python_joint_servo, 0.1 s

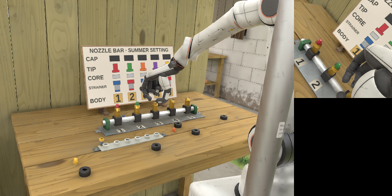R joints -9 3 114 26 37 -64, 599 172 123, 4 3 -100, 79 61 5, 11, tips 24 44 155, 25 90 157, 9 62 105, -14 57 94, -30 55 84. Torso joints 426. Base. Camera -432 534 467, 91 -29 -29, -29 -96 5
arm.servo_j([-0.150, 0.049, 1.991, 0.454, 0.649, -1.115])
arm.gripper.move(0.011)
arm.move_thumb(0.024, 0.044, 0.155)
arm.move_index(0.025, 0.090, 0.157)
arm.move_middle(0.009, 0.062, 0.105)
arm.move_ring(-0.014, 0.057, 0.094)
arm.move_little(-0.030, 0.055, 0.084)
torso.move(0.426)
base.move(0.000, 0.000, 0.000)

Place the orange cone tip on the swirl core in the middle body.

arm.servo_j([-0.088, -0.001, 2.112, 0.542, 0.602, -1.201])
arm.move_thumb(0.024, 0.045, 0.154)
